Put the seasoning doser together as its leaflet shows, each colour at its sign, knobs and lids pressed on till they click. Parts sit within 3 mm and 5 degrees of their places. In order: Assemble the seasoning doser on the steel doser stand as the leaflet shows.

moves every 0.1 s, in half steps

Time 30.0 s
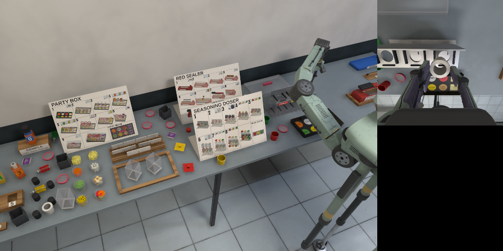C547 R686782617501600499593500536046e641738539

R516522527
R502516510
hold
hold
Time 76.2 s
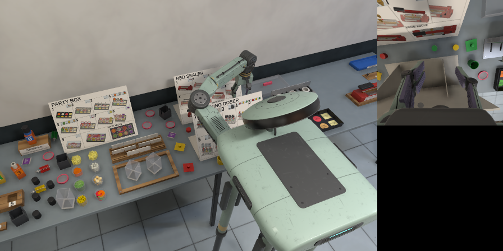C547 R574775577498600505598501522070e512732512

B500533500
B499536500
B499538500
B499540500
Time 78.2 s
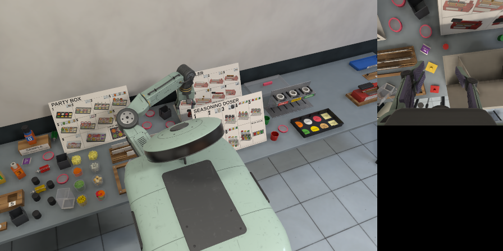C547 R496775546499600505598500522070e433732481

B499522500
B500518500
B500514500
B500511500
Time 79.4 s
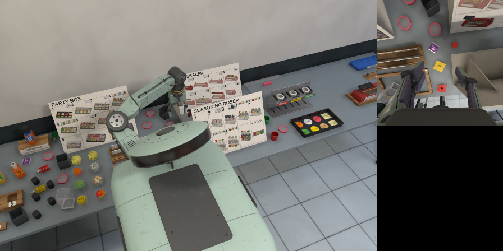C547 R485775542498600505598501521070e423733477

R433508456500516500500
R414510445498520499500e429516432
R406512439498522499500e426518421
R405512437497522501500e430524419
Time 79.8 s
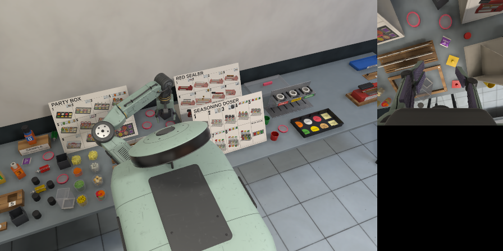C547 R469778531500600505600500508070e409736463

R405512437497522501500e437530419
R405512437497522501500e444532416
R405512437497522501500e453516405
R405512437497520501500e463502397
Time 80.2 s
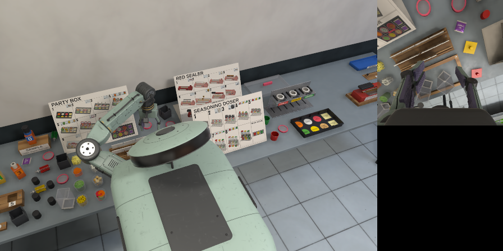C547 R449780517500600505600500491070e397742444

R403512436497520501500e467510397
R404512438497520501500e475508400
R406512439497518501500e485500399
R405512437499518502500e490504398
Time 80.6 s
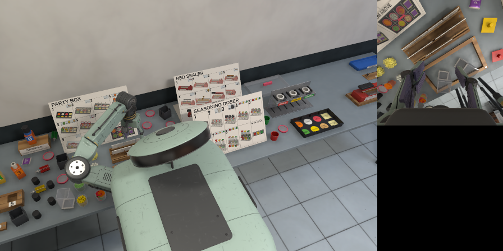C547 R429783503501600504597500477070e392743421

R405512437499518502500e498500397
R404512438500518500500e503504408
R406510439500516500500e504514413
R406512439499516502500e512502420
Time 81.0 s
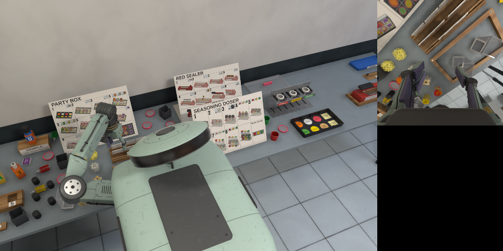C547 R410785489502600504594500465070e392745401

R402512437499516502500e515500422
R406510439500514500500e513514433
R405512437500514500500e516508440
R406514439499514502500e520494444
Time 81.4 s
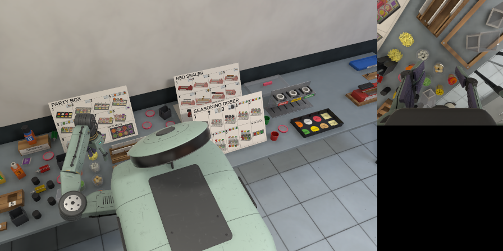C547 R390788476503600504589500455070e396747386

R406512439499514502500e517498454
R407512438499514502500e511514462
R405512437499514502500e507522469
R406512439499514502500e506522475
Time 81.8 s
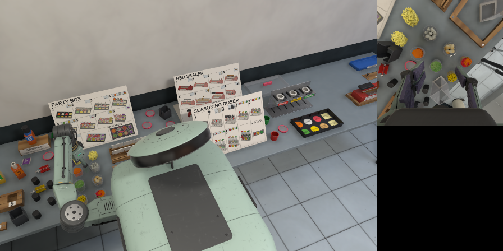C547 R370790462503600504584500446070e399749377

R404514438499516502500e504518482
R407514438499516502500e503514488
R407514438498514503500e500510496
R406514439498514503500e500506500
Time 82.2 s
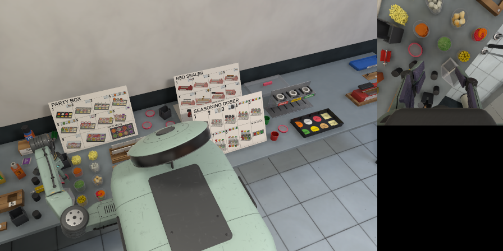C547 R350793448503600503577500437070e399752375

R404514438498514503500
R404514438498514503500
R406516439498516503500e490504520
R406516439498516503500
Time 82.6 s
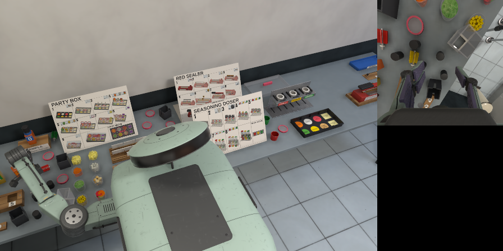C547 R330797434502600502570500428070e397754378

R408516440498514503500
R406520439498514503500
R413522446498514503500
R424524455498512503500
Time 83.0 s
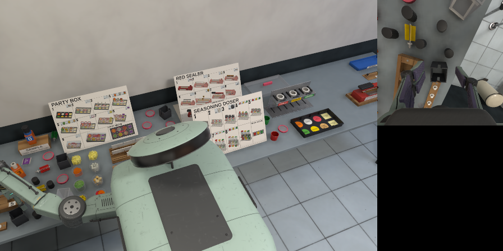C547 R311801421502600501562500422070e393756388

R446526469497508505500
R470522484
R486512496498502503500
R494502501
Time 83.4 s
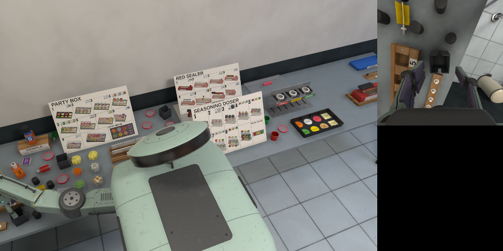C547 R304805416501600500559500419070e391758396

hold
hold
hold
hold
hold
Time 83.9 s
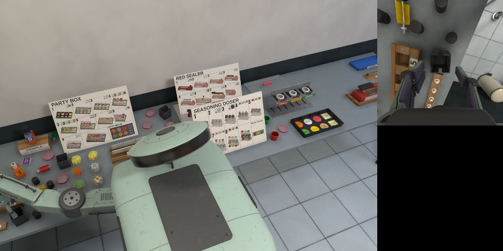C547 R304805416500600499559500419070e391757396

hold
R501500503
hold
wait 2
R500518500
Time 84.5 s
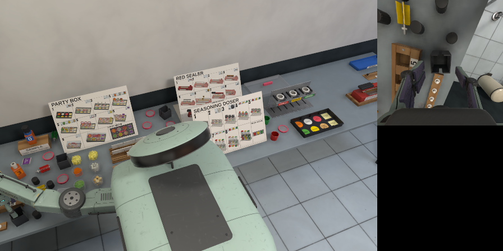C547 R304805416500600499559500419070e391758396

R502538501503500499500e502514485
R502550501
R501548498
R500540500
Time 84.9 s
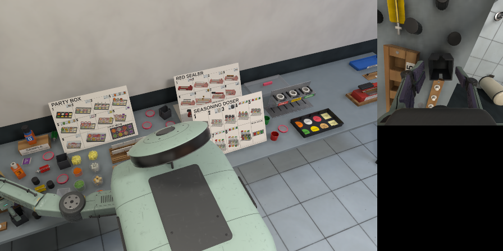C547 R304814416500600501559500419070e391762394

R500528500
R502516501
hold
hold
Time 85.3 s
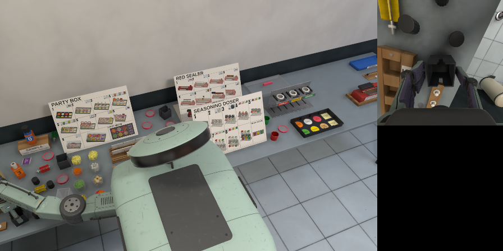C547 R304818417500600501559500419070e391764393

R500498500500500500483
hold
hold
hold
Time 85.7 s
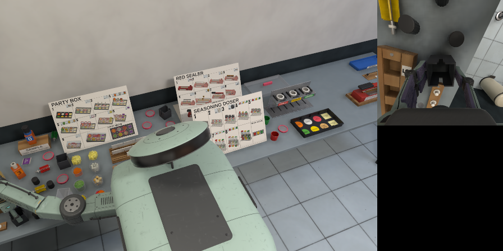C547 R304818417500600501559500419056e391764393

hold
hold
R498496499
R498478499
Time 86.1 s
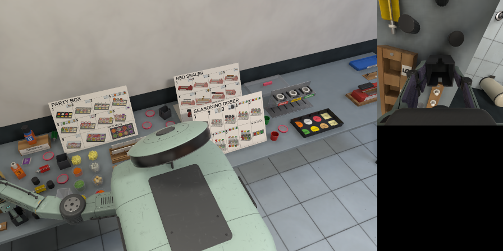C547 R304817416500600501559500419056e391764393

R500458500
R502438501
R507430504
R527424517500496500500e511460479
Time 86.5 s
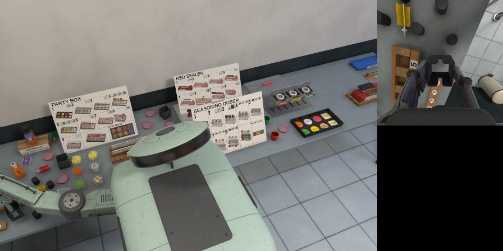C547 R305804417500600501559501419056e391758394

R551426532500492500500e517460454
R571436544500488500500e522468441
R585448553500488500500e520478444
R589460557499486497500e520484456
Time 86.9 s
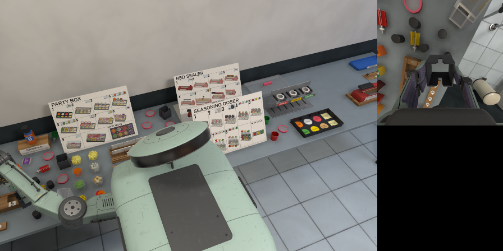C547 R320791427499600500565501424056e396751383

R591464559501486498500e517482466
R592468560501486498500e520466472
R595472559501486498500e521458478
R597476560502484497500e516466486
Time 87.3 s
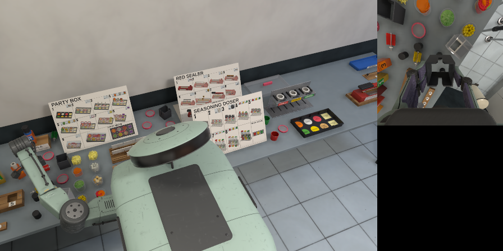C547 R339784440499600500573501431056e400745377

R594480558502484497500e510480492
R592480560502486497500e507480500
R594480561501486498500e506478506
R594482561501486498500e503478511
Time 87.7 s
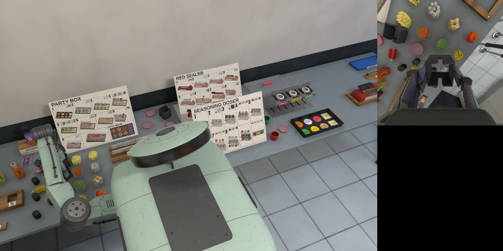C547 R359780453499600500580501440056e402740376

R597484564501484498500e501476517
R596486562502484497500e494488522
R596486562501486498500
R594486561501486498500
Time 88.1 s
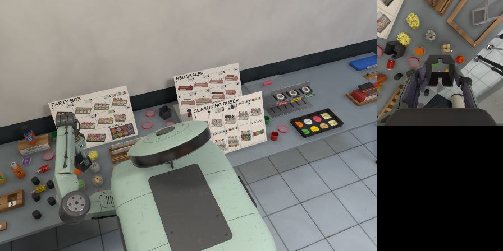C547 R379777466499600500586501449056e402736380

R596486562501486498500e496474540
R596486562499486497500e492480547
R598486563501486498500e481500557
R596488562501484498500e477510563
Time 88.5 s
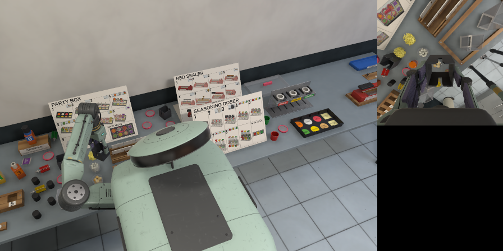C547 R399774479499600500591501458056e399733390

R594490561501484498500e488492565
R594490561501486498500e490490574
R594490561501486498500e490496581
R593490562501486498500e499486582
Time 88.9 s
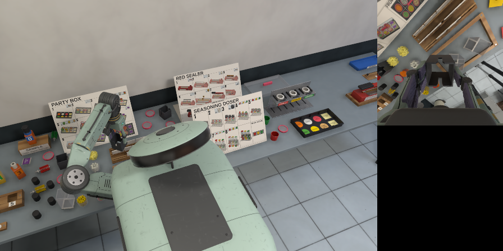C547 R418772493499600500595501468056e397731405

R591492559501486498500e510476579
R582492551501488498500e504494578
R570492546501490498500e502504572
R553494535501492498500
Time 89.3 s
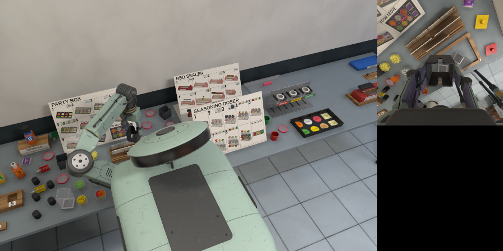C547 R435771504500600500597500477056e398729422

R541496525501494498500
R524498515501496498500
hold
hold
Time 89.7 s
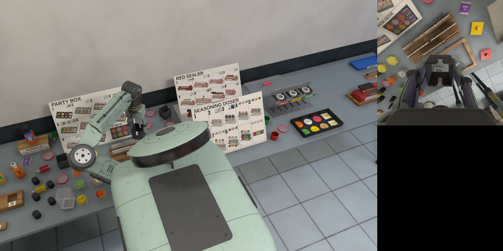C547 R439770506500600500598500479056e399728427

hold
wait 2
B500499500
B501495500
B503490500
